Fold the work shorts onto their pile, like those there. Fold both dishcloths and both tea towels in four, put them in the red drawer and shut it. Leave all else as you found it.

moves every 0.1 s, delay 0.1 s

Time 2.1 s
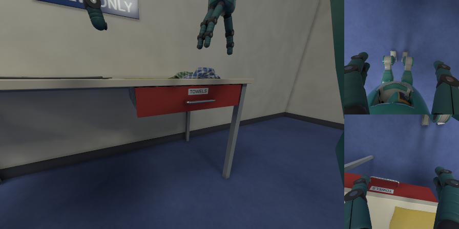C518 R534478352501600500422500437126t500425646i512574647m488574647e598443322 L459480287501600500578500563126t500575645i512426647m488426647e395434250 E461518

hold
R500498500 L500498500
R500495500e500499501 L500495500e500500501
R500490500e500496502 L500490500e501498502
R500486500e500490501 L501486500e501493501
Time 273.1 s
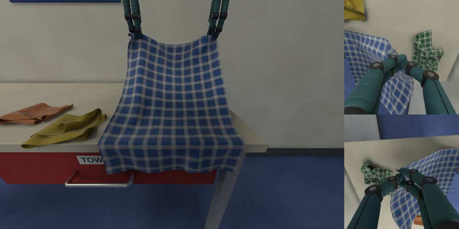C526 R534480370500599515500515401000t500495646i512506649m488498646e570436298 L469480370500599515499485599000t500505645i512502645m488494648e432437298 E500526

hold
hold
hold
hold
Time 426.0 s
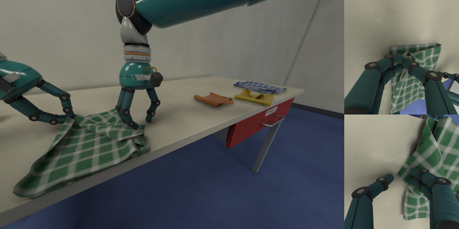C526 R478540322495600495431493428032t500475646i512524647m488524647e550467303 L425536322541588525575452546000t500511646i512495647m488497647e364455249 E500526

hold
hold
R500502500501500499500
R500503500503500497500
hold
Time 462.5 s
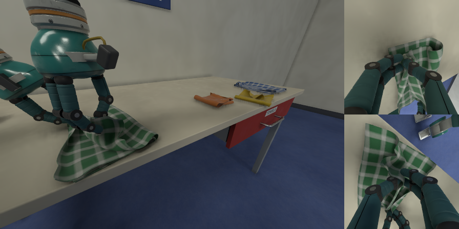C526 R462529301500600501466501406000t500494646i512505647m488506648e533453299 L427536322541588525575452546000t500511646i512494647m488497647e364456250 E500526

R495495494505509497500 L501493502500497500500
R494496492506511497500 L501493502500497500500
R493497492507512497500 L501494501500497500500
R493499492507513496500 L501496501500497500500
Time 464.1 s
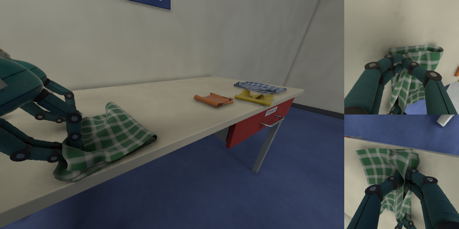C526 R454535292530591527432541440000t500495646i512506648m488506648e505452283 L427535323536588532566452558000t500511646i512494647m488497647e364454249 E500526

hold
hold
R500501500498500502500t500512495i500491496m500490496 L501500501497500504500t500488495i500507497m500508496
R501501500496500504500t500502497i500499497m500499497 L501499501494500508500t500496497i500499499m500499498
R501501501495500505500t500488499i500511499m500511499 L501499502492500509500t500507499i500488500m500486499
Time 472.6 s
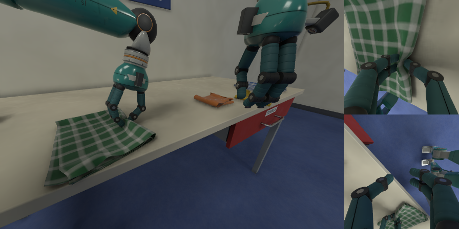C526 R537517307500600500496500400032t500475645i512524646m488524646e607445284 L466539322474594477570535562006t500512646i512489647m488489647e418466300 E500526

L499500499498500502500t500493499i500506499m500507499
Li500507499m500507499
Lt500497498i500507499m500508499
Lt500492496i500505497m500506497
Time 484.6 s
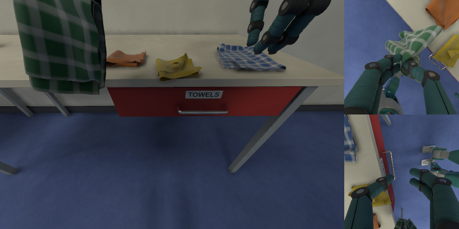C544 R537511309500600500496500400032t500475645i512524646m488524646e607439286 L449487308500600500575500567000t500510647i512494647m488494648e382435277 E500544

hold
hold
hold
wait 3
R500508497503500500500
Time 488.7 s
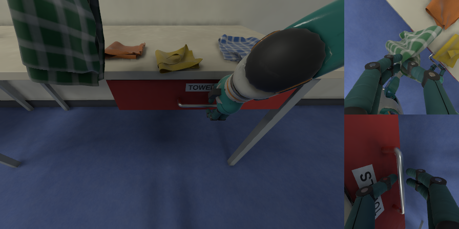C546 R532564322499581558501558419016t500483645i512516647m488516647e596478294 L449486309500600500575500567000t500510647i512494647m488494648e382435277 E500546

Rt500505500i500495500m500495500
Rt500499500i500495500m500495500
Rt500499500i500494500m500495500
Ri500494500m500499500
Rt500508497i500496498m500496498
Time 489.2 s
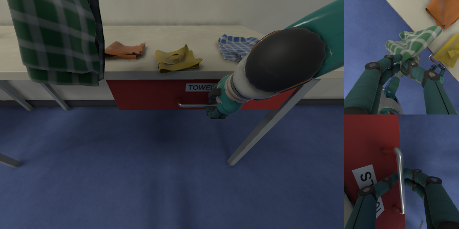C546 R532564322499581558501558419008t500484646i512509648m488510647e596478294 L449487309500600500575500567000t500510647i512494647m488494648e382435277 E500546

Rt500519492i500489494m500488494
Rt500527485i500482489m500481490
Rt500527484i500480488m500479489
Rt500526485i500479489
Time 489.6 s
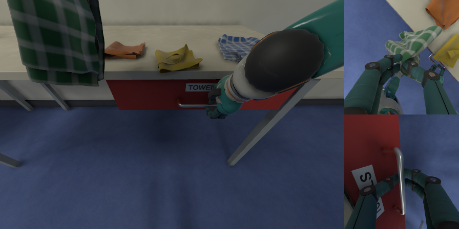C546 R532564322499581558501558419003t500488645i512508646m488509646e596478293 L449487309500600500575500567000t500510647i512494647m488494648e382435277 E500546

Rt500525486
Rt500521488m500479489
Rt500513493i500481490m500480490
Ri500480490
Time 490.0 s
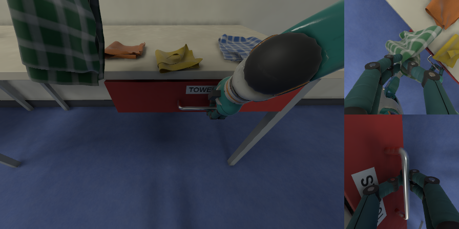C546 R532565322499582558501558418000t500499640i512505645m488505645e596478293 L449486309500600500575500567000t500510647i512494647m488494648e382435277 E500546

Rt500512494
Ri500480489m500480489
Rt500513493i500479489m500479489
Ri500479488
Rm500478488
Ri500478488
hold
Rt500512493
hold
R499495497i500478487
R499495494
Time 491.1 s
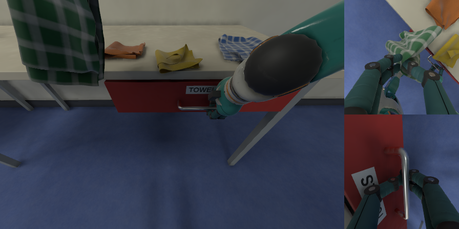C546 R532565322499581558501558419000t500499641i512504645m488505645e596479293 L449486309500600500575500567000t500510647i512494647m488494648e382435277 E500546

R499495489t500516489i500481490m500481490
R499495484
R500495483
R500495483
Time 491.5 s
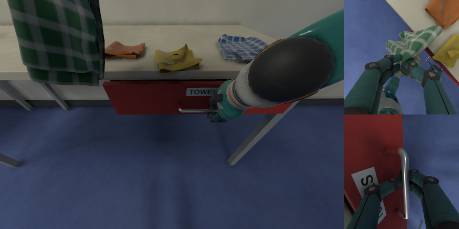C546 R532565317499581559501559419000t500499641i512505646m488505646e597480292 L449486309500600500575500567000t500510647i512494647m488494648e382435277 E500546

R499496484e497496503
R499496484e492491507
R499496486e491489508
R499496489e492489507
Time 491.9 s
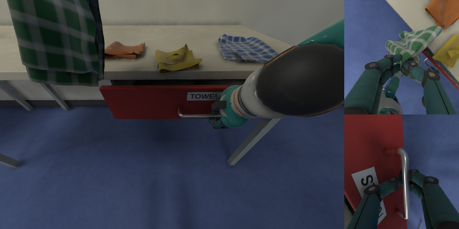C546 R532565312499581559501559419000t500499641i512505646m488505646e594479294 L449487309500600500575500567000t500510647i512494647m488494648e382435277 E500546

Re495492505
hold
hold
hold
hold
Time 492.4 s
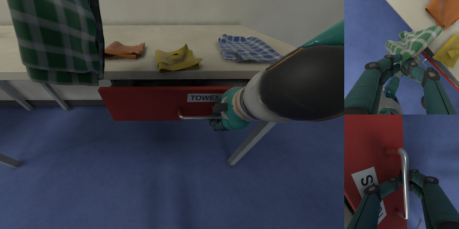C546 R532565311499581559501559419000t500499641i512505646m488505646e593477295 L449486309500600500575500567000t500510647i512494647m488494648e382435277 E500546

hold
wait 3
R498497491e489489508
R499498486e477480515
R499499484e472479515
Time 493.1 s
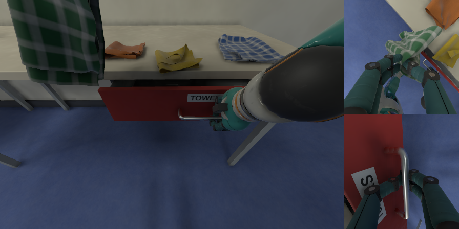C546 R532565311499581559501559419000t500499641i512504646m488505646e591476297 L449486309500600500575500567000t500510647i512494647m488494648e382435277 E500546

R499500485e473482513
R500499489t500517489m500481490e482489508
R500499494
hold
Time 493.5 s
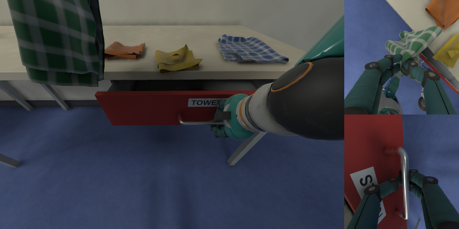C546 R532565306499581559501559419000t500500641i512503645m488504645e581469302 L449487309500600500575501567000t500510647i512494647m488494648e382435277 E500546

Ri500482490
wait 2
B499500500
B497500500
B495500500
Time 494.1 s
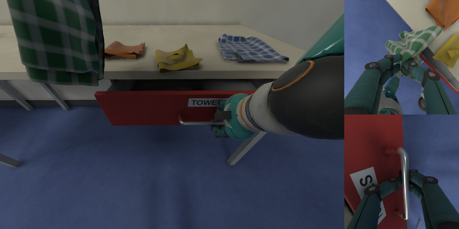C546 R532565306499581559501559419000t500500641i512503645m488504645e581469302 L449486309500600500575500567000t500510647i512494647m488494648e382435277 E500546

B494500500
B493500500
B492500500
B491500500
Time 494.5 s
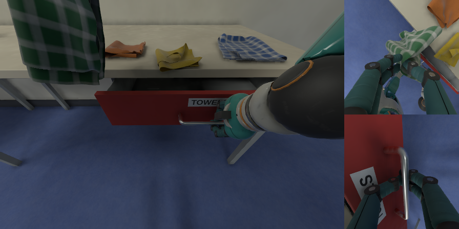C546 R532565307499581559501559419000t500500641i512503645m488503645e581469302 L449486309500600500575500567000t500510647i512494647m488494648e382435277 E500546

B490500500
B490500500
B490500500
B490500500
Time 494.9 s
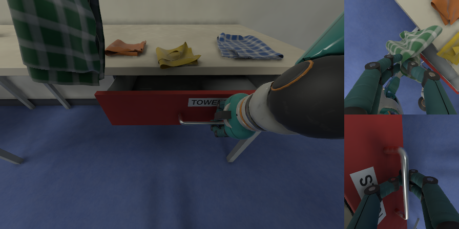C546 R532565307499581559501559419000t500500641i512503645m488504645e581469301 L449486309500600500575500567000t500510647i512494647m488494648e382435276 E500546

B491500500
B491500500
B492500500
B493500500
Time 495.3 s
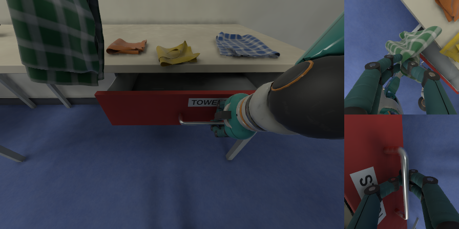C546 R532565307499581559501559419000t500500641i512503645m488503645e581469301 L449486309500600500575500567000t500510647i512494647m488494648e382435276 E500546

B494500500
B495500500
B497500500
B498500500
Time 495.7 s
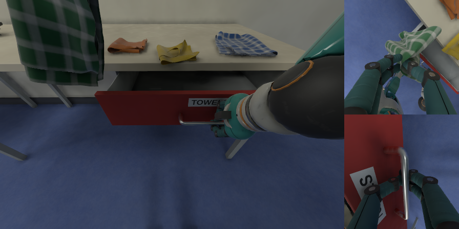C546 R532565307499581559501559419000t500500641i512503645m488503645e581469302 L449486309500600500575500567000t500510647i512494647m488494648e382435277 E500546

hold
B499500500
B497500500
B495500500
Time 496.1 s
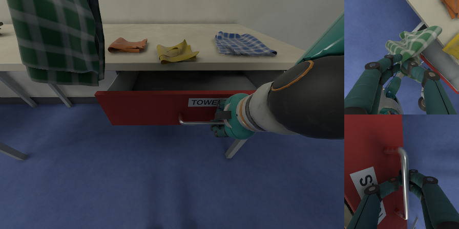C546 R532565307499581559501559419000t500500641i512503645m488503645e581469301 L449486309500600500575500567000t500510647i512494647m488494648e382435276 E500546

B494500500
B493500500
B492499500
B491499500
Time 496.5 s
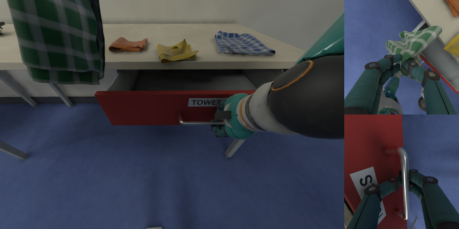C546 R532565307499581559501559419000t500500641i512503645m488503645e581469302 L449486309500600500575500567000t500510647i512494647m488494648e382435277 E500546

B490500500
B490500500
B490500500
B490500500
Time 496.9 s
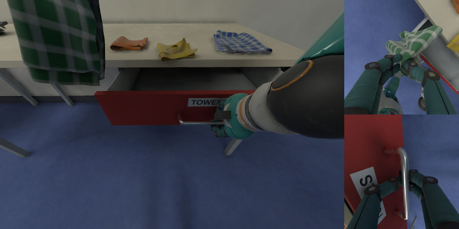C546 R532565307499581559501559419000t500500641i512503645m488503645e581469302 L449486309500600500575500567000t500510647i512494647m488494648e382435277 E500546

B491500500
B492500500
B492500500
B493500500
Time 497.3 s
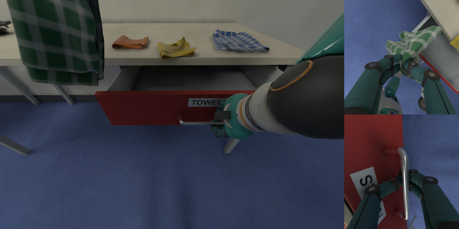C546 R532565307499581559501559419000t500500641i512503645m488503645e581469301 L449486309500600500575500567000t500510647i512494647m488494648e382435276 E500546

B495500500
B496500500
Rm500482491
B499500500
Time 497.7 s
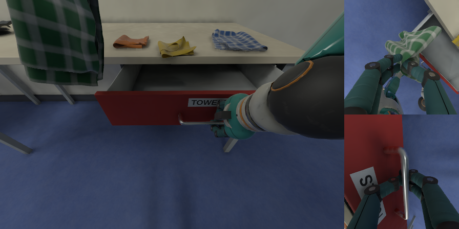C546 R532565307499581559501559419000t500500641i512503645m488503645e581469302 L449486309500600500575500567000t500510647i512494647m488494648e382435277 E500546

B499500501
B498500501
Ri500481490 B496500500
B494500499
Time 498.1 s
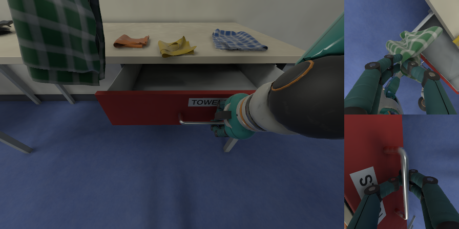C546 R532565307499581559501559419000t500500641i512503645m488503645e581469301 L449486309500600500575500567000t500510647i512494647m488494648e382435276 E500546

Rt500517489 B493500500
B492500500
B491500500
B491500500
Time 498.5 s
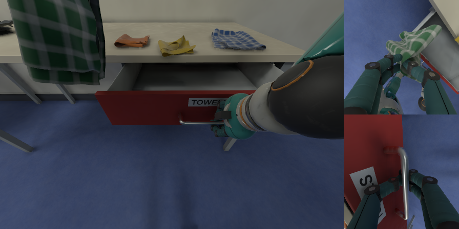C546 R532565307499581559501559419000t500500641i512503645m488503646e581469301 L449486309500600500575500567000t500510647i512494647m488494648e382435276 E500546

B490500500
B490500500
B490500500
B491500500
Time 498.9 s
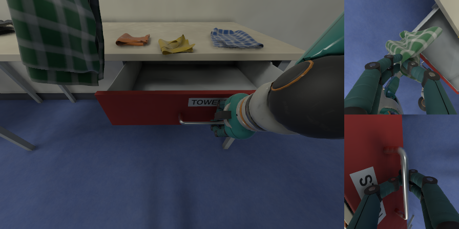C546 R532565307499581559501559419000t500500641i512503645m488503646e581469302 L449486309500600500575500567000t500510647i512494647m488494648e382435277 E500546

B491500500
B492500500
B493499500
B494499500
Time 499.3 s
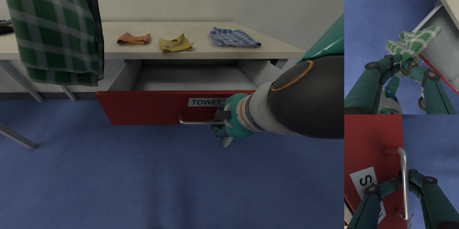C546 R532565307499581559501559419000t500500641i512503645m488503646e581469302 L449486309500600500575500567000t500510647i512494647m488494648e382435277 E500546

B496500500
B497500500
hold
B499500500
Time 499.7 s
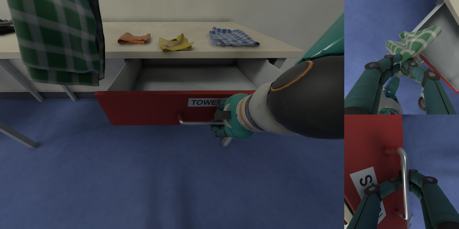C546 R532565307499581559501559419000t500500641i512503645m488503646e581469302 L449486309500600500575500567000t500510647i512494647m488494648e382435277 E500546

B497500500
B495500500
B493500500
B491500500
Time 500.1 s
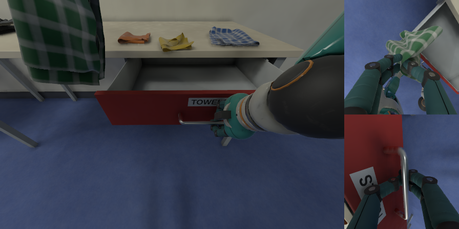C546 R532565307499581559500559419000t500500641i512503645m488503646e581469302 L449486309500600500575500567000t500510647i512494647m488494648e382435277 E500546

B490500500
B491500500
B492500500
B493500500
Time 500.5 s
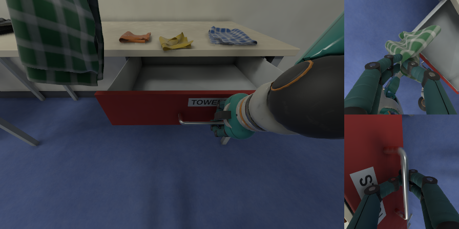C546 R532565307499581559500559419000t500500641i512503645m488503646e581469302 L449486309500600500575500567000t500510647i512494647m488494648e382435277 E500546

B495500500
hold
hold
hold
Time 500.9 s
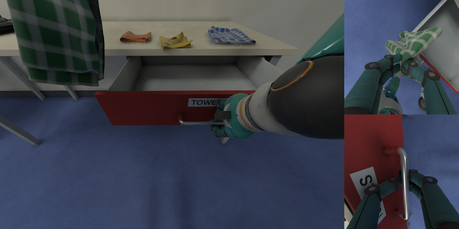C546 R532565306499581559501559419000t500500641i512503645m488503646e581469302 L449486309500600500575500567000t500510647i512494647m488494648e382435277 E500546

hold
Rt500517490m500482490
hold
hold
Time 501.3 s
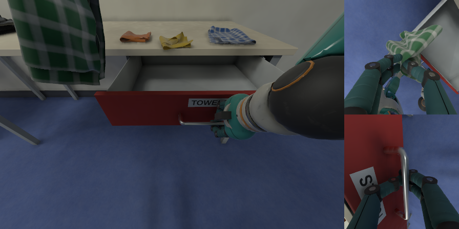C546 R532565306499581559501559419000t500500641i512503645m488503646e581469302 L449486309500600500575500567000t500510647i512494647m488494648e382435277 E500546

Rm500481489
Rt500517488
Ri500481489
R500500500500500500500
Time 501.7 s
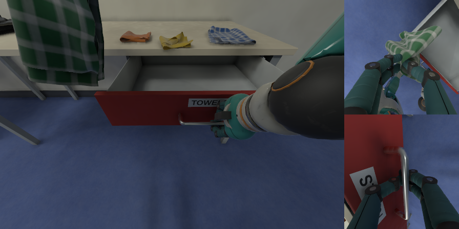C546 R532565306499581559501559419000t500500641i512503645m488503646e581469302 L449486309500600500575500567000t500510647i512494647m488494648e382435277 E500546

Rt500517489
hold
Rm500481490
hold
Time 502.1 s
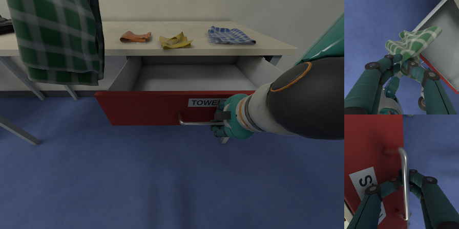C546 R532565307499581559501559419000t500501641i512502645m488503645e581469302 L449486309500600500575500567000t500510647i512494647m488494648e382435277 E500546

hold
hold
hold
hold
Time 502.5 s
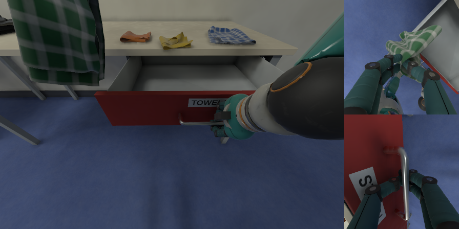C546 R532565307499581559501559419000t500501641i512502645m488502645e581469302 L449486309500600500575500567000t500510647i512494647m488494648e382435277 E500546

hold
hold
R499499496e487492505
R500499493e474485508
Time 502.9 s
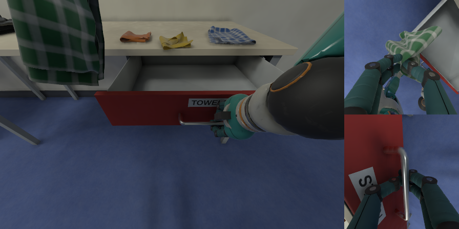C546 R532565306499581559501559419000t500501641i512502645m488502645e581469302 L449486309500600500575500567000t500510647i512494647m488494648e382435277 E500546

R500499489i500482490e474487507
R500499487e477492505
R500499486e480496504
R500499486e483498503
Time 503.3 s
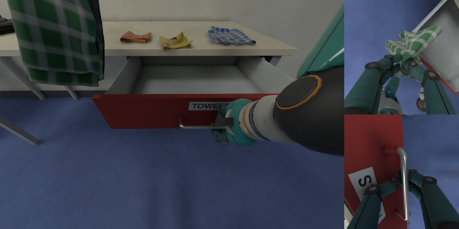C546 R532565303499581559501559419000t500501641i512502645m488502645e570464305 L449487309500600500575500567000t500510647i512494647m488494648e382435277 E500546

R500499486e485500502
R501499486e487501501
R501499486e488502501
R500499487e490503501
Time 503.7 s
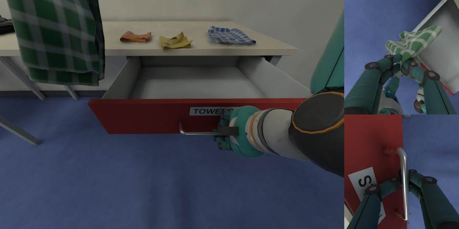C546 R532565297499581559501559419000t500500641i512501645m488502645e564464305 L449486309500600500575500567000t500510647i512494647m488494648e382435277 E500546

R500499490e493503500
R500499492e496502500
hold
hold
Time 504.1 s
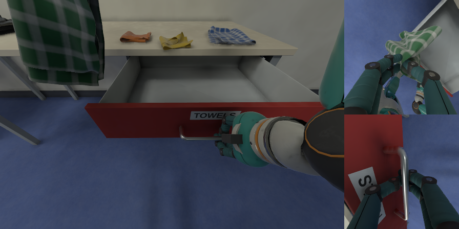C546 R532565294499581559501559419000t500501641i512501645m488502645e560466306 L449486309500600500575500567000t500510647i512494647m488494648e382435277 E500546

hold
Rt500511493i500488493m500488493
Rt500500501i500498499m500498499
Rt500489503i500508501m500508501
Rt500481503i500516501m500515501
Rt500479503i500516500m500516500
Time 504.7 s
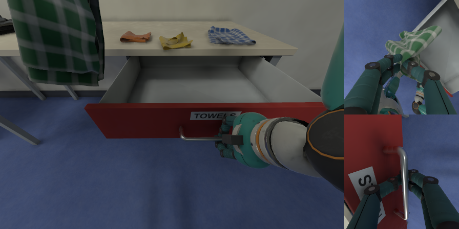C546 R532565294499581559501559419000t500496643i512506646m488506646e560466306 L449486309500600500575500567000t500510647i512494647m488494648e382435277 E500546

Ri500514501m500514501
Rt500493501
Rt500495501m500504500
Rt500494501
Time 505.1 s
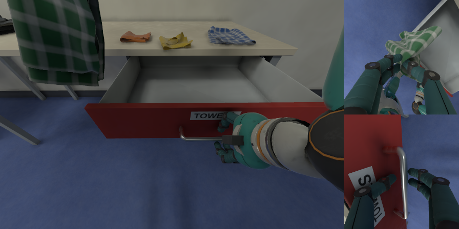C546 R532565294499581559501559419024t500481644i512521647m488521647e560466306 L449486309500600500575500567000t500510647i512494647m488494648e382435277 E500546

Rt500493502
Rt500493502
Rt500493502
Rt500493501
R500499502t500493501
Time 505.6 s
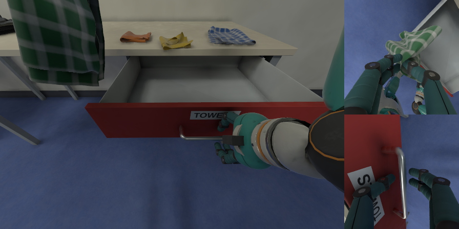C546 R532565293499581559501559419027t500478645i512522647m488522646e560466306 L449486309500600500575500567000t500510647i512494647m488494648e382435277 E500546

hold
Re504501500
hold
hold
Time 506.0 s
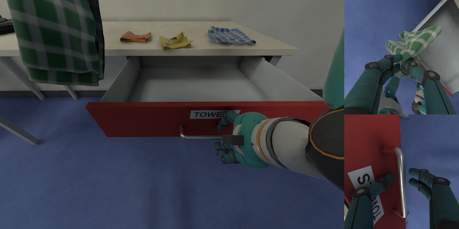C546 R532565294499581559501559419030t500475645i512522647m488522646e561466306 L449486309500600500575500567000t500510647i512494647m488494648e382435277 E500546

R500499502
Rt500496501
hold
hold
R500495497497500500500t500497501e511498499
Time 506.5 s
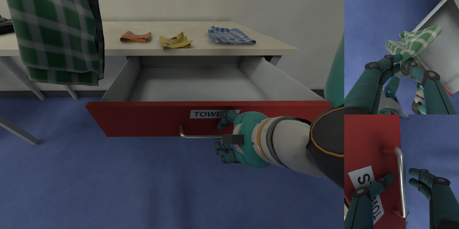C546 R532565294499581559501559419030t500475645i512522647m488522646e561466306 L449486309500600500575500567000t500510647i512494647m488494648e382435277 E500546

R500489493494500499500e521494499
R500483491491499499500t500500501e525484498
R501477492488498499500t500503500e528473496
R503473497487496498500t500503499e534466493
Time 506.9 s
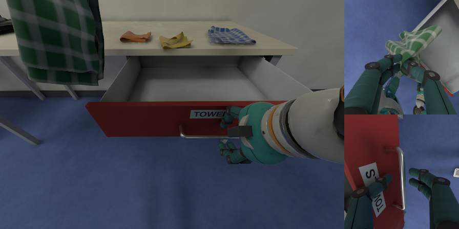C546 R532558290500588547502547412031t500474647i512522647m488522646e572459305 L449486309500600500575500567000t500510647i512494647m488494648e382435277 E500546

R505472501487494498500e536462489
R507471504487493498500t500501499e525450487
R508471504487493497500e518447485
R509473504488493497500
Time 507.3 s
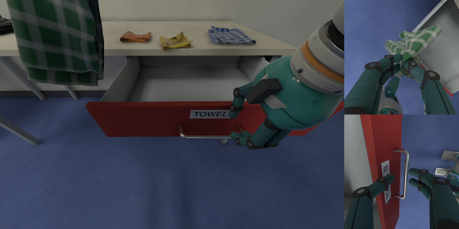C546 R535545291500596529513529405029t500476645i512522647m488522646e584438299 L449486309500600500575500567000t500510647i512494647m488494648e382435277 E500546

R509475506489494498500e521463481
R510477507492494499500e524475479
R511478509494493499500e525482479
R512479510495493498500e526488480
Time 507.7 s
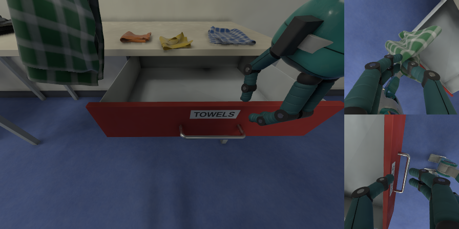C546 R540534293499599516522515404029t500476645i512522647m488522646e595425291 L449486309500600499575501567000t500510647i512494647m488494648e382435277 E500546

R511477514496493499500e524490480
R512481515496493499500e523496482
R514481518496493499500
R515482520495493499500
